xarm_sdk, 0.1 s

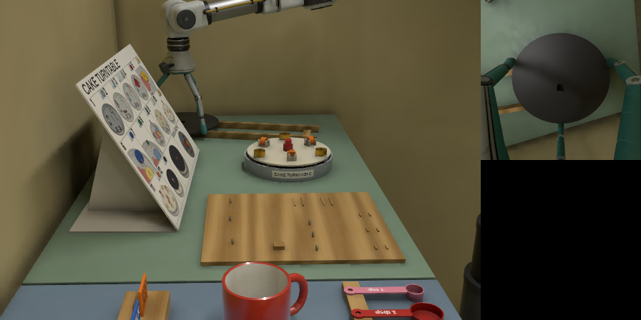R 513 -677 19, 0 0 -100, 26 -97 0, 175, tips 0 -105 194, 91 52 194, -91 52 194. Base. Camera 928 748 459, -36 -87 -35, -92 38 -1
arm.set_servo_cartesian([513.2, -676.6, 18.7, 179.9, 0.3, 15.0])
arm.set_gripper_position(850)
arm.move_thumb(0.0, -105.1, 193.6)
arm.move_index(90.6, 52.3, 193.8)
arm.move_middle(-90.5, 52.3, 193.7)
base.move(0.0, 0.0, 0.0)

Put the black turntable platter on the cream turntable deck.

arm.set_servo_cartesian([513.6, -677.4, 50.7, 179.8, 0.3, 15.0])
arm.move_thumb(0.0, -98.5, 196.1)
arm.move_index(81.5, 46.7, 197.3)
arm.move_middle(-81.5, 46.8, 197.3)
base.move(0.0, -0.2, 0.0)
